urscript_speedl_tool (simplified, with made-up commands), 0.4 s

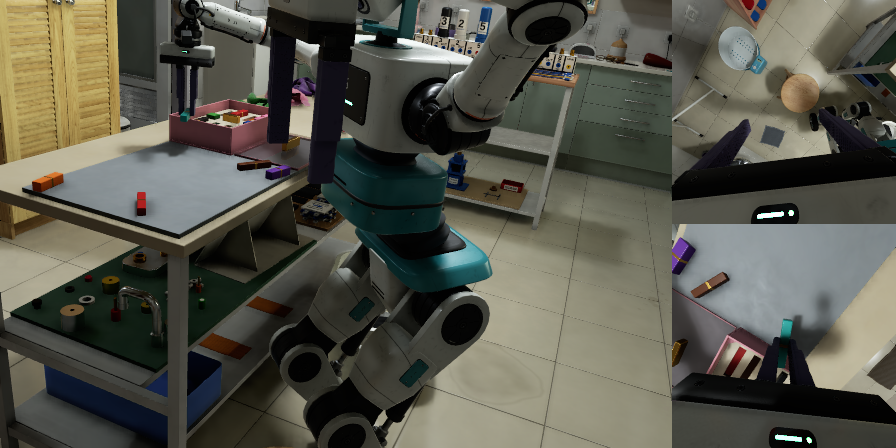R -350 383 1591, 0 100 -1, -100 0 -3, 16. L -22 184 638, 0 100 0, -38 0 92, 128. Base. Camera 508, 4 38 92, 99 -10 0

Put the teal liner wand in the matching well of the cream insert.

right: speedl(in_tool([-0.197, -0.057, -0.011, 0.00, -0.01, 0.70]), a=5)
right: rq_move(230)
left: speedl(in_tool([0.000, 0.000, 0.000, 0.00, 0.00, 0.00]), a=5)
left: rq_move(0)
set_base([0.000, 0.000, 0.000])
